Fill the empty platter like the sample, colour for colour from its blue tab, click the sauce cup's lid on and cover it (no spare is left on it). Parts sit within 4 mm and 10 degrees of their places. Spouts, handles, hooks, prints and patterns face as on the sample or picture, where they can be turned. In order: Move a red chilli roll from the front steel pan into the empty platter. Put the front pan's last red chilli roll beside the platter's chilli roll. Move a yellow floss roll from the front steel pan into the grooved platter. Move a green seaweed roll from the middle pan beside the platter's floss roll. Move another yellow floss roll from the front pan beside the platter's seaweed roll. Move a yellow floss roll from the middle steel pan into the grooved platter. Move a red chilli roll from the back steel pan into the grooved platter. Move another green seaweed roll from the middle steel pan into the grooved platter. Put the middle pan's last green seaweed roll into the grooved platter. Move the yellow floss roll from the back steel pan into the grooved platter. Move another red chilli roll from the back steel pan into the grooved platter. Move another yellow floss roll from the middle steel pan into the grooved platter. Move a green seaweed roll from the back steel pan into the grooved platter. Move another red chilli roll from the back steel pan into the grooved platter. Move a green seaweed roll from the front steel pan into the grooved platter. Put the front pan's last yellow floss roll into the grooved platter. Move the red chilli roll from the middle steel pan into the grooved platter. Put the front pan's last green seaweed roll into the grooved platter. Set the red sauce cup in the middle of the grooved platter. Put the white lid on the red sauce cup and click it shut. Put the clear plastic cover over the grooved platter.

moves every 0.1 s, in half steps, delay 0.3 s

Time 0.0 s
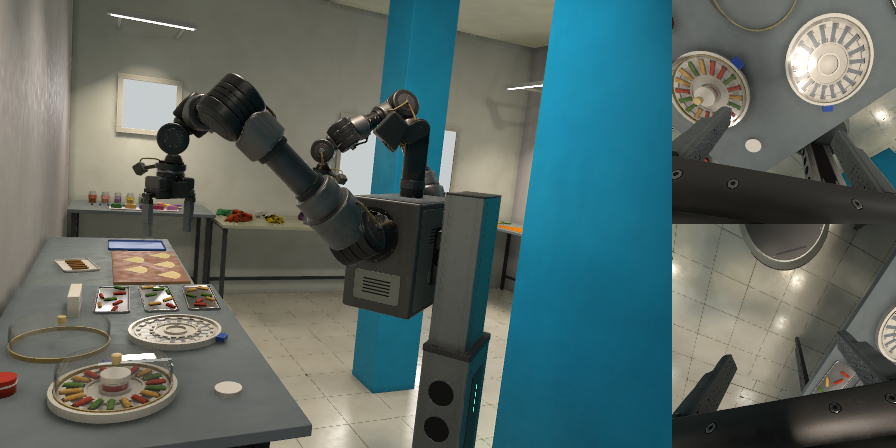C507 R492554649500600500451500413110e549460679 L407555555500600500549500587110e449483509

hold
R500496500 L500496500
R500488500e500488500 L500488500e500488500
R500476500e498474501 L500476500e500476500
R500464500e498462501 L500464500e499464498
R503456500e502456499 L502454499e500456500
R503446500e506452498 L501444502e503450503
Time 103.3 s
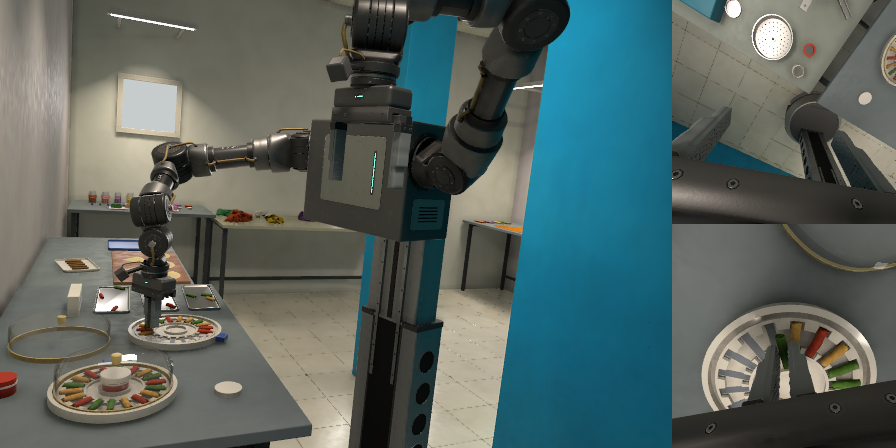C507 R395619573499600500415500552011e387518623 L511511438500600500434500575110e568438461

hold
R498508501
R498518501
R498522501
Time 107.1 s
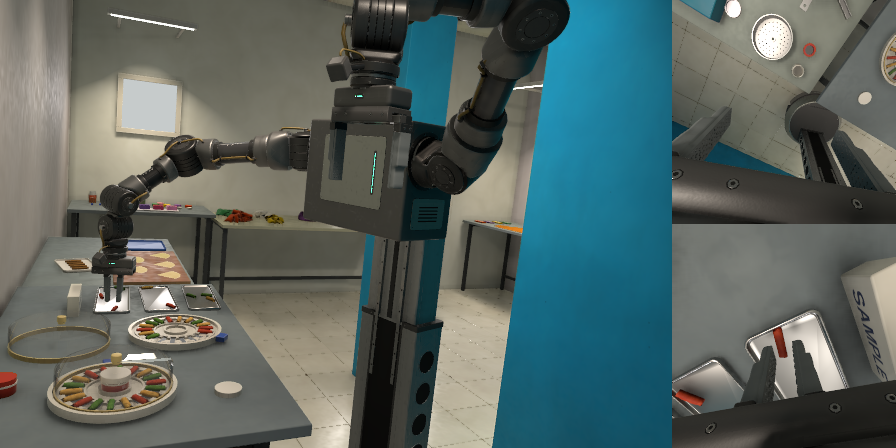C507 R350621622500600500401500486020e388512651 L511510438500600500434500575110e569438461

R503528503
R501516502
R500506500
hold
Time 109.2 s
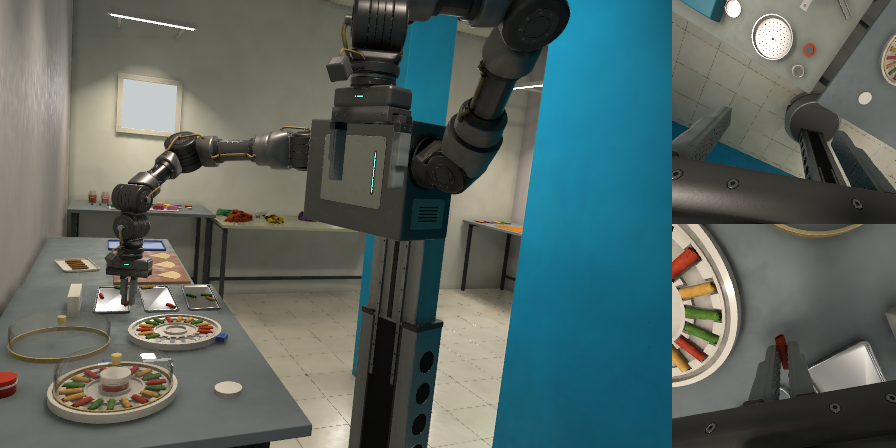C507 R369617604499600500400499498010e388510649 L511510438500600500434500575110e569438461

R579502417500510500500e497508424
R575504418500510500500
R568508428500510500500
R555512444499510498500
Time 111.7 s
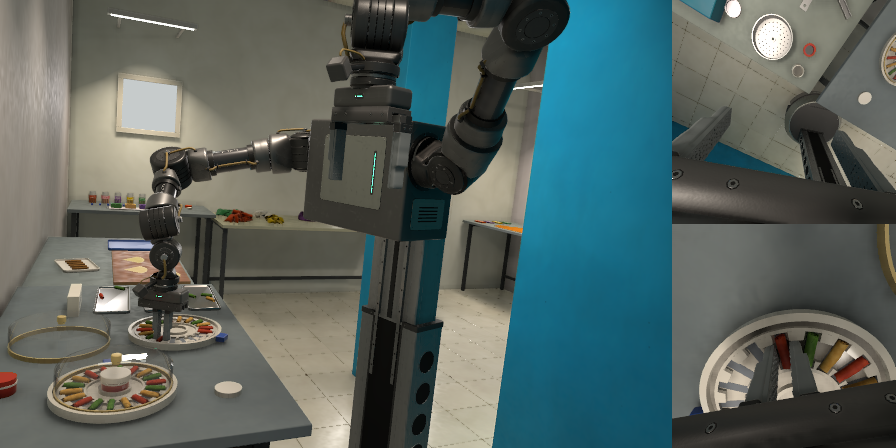C507 R403625568500600500401500516014e389521617 L511510438500600500434500575110e568439461

R501464548500522500500
R501474580500532500500
R503486604500536500506
R502496612499538498500e503490607
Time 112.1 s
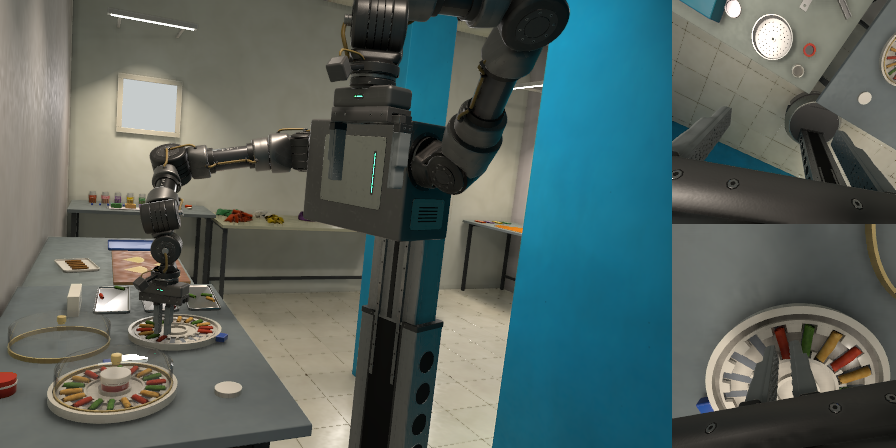C507 R403620570500600500402500520014e388518619 L511511438500600500434500575110e568439461

R502500615500540497500
R502500615502540499500
R503500614500538500500
R504500611500538500500
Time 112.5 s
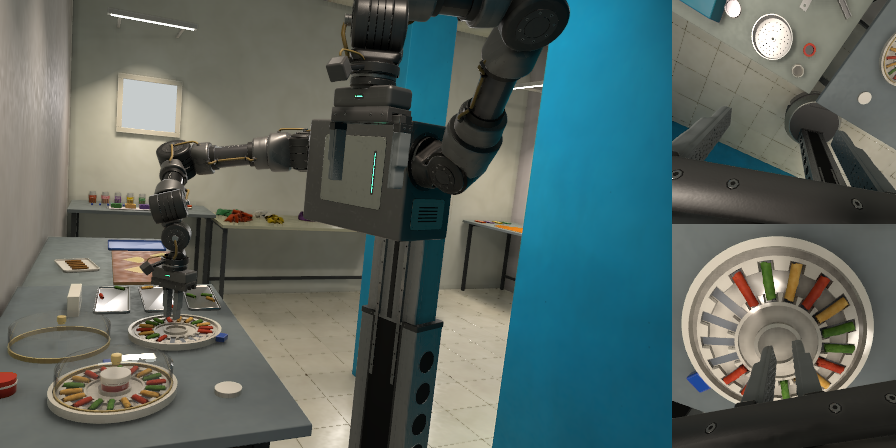C507 R403617589500600499410500543020e387515639 L511510438500600500434500575110e569438461

R503500614500540500500
R502500612500540500500
R502500615500540500500
R502500612500538500500
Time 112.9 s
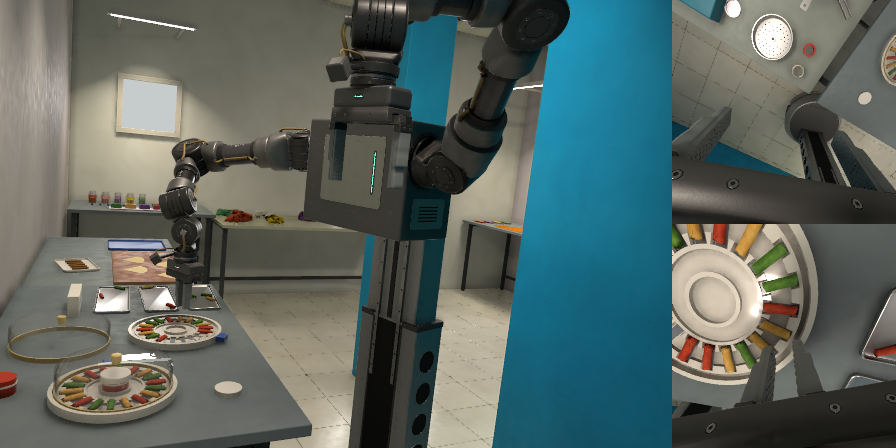C507 R404617613500600500426500567020e392514664 L511511438500600500434500575110e569438461

R504500611500538500500
R505500613502538499500
R503500614502538499500
R501502614501538502500
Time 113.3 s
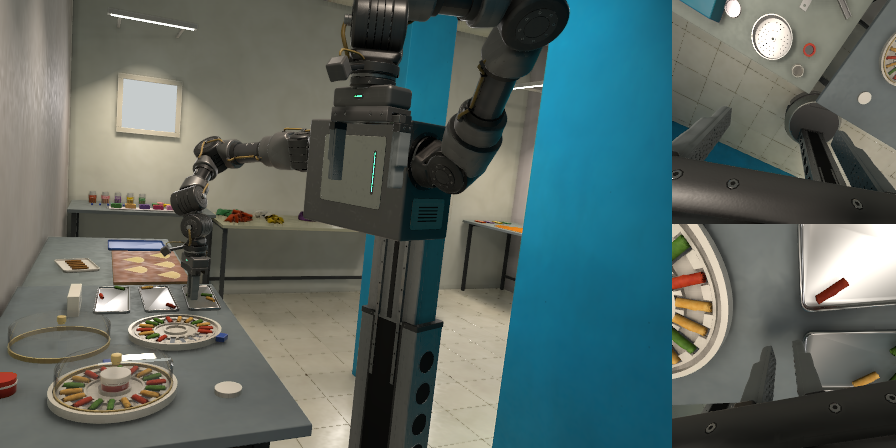C507 R404617637500600499448501586020e404510687 L511510438500600500434500575110e569438461

R501506611501540502500
R502510597500540500500e554482543
R503516578500538500500e540492529 Le498502504
R502516556500534500500
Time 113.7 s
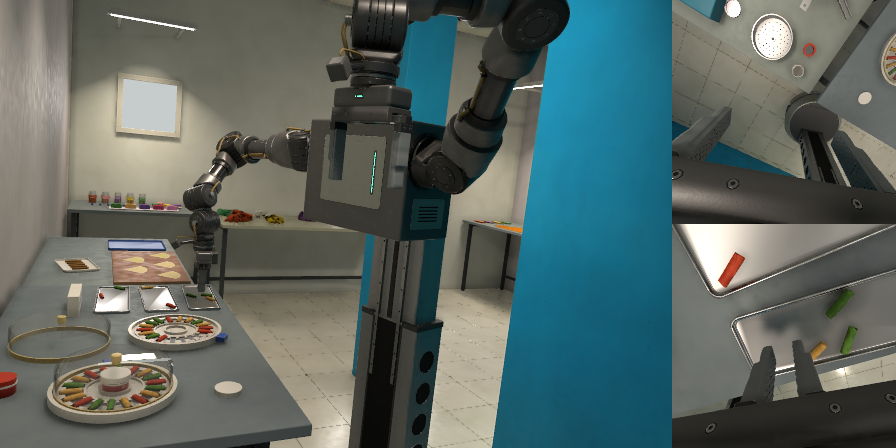C507 R404617661500600500474500597020e418504703 L511510438500600500434500575110e569438461

R499512537500528500500
R500508518500516500500
R499502506501506502500
hold
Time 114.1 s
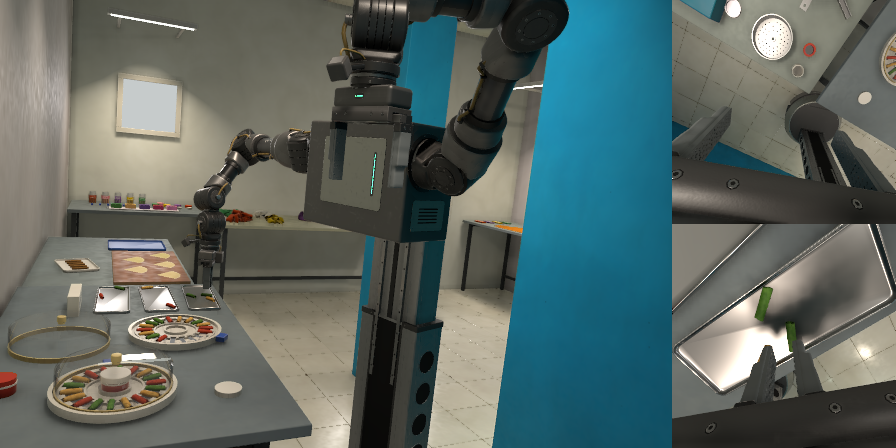C507 R405620678500600500501500600020e426501710 L511510438500600500434500575110e568439462

hold
R499514496500498500500
R496528493500496500500
R495532494500496500500
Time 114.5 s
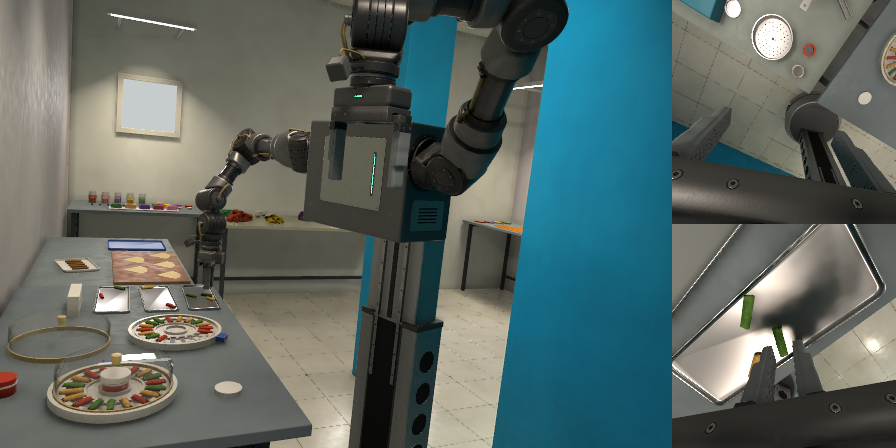C507 R405621680499600500509500600020e427501710 L511510438500600500434500575110e568439462

R496528498
R500516500
hold
hold
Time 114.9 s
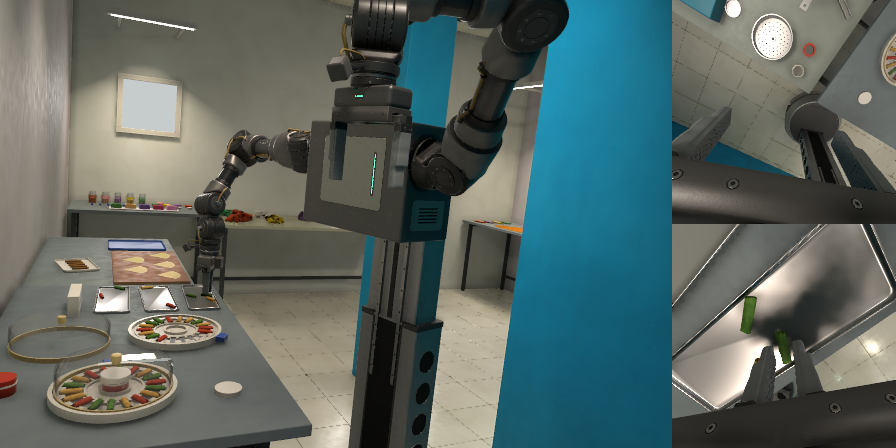C507 R404624679499600500507500600020e423503707 L511510438500600500434500575110e568439462

R500500500500500500490
R499500498
hold
hold
